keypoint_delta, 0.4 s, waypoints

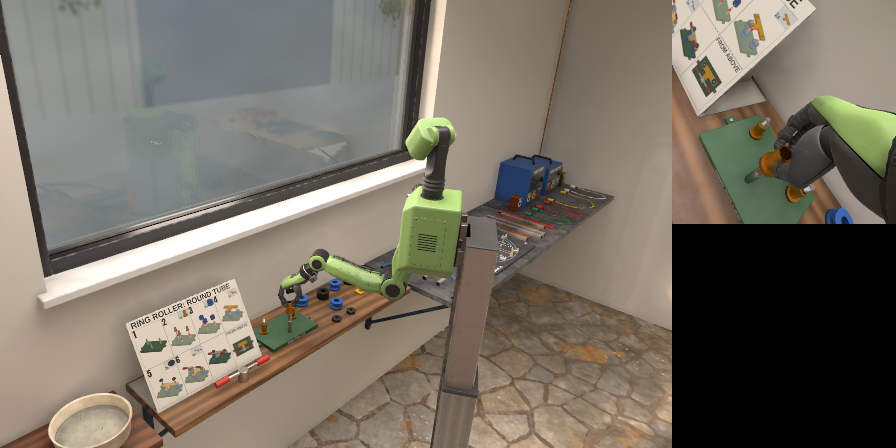R -123 1097 1747, 1 100 0, -98 0 20, 13, tips 15 34 123, 24 63 125, 5 61 124, -10 43 56. Base. Camera 1243, 2 40 92, 100 -5 0

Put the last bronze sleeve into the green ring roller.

R507537499477500506502498500t502522491i497486495m500489495r500499501 B500500500
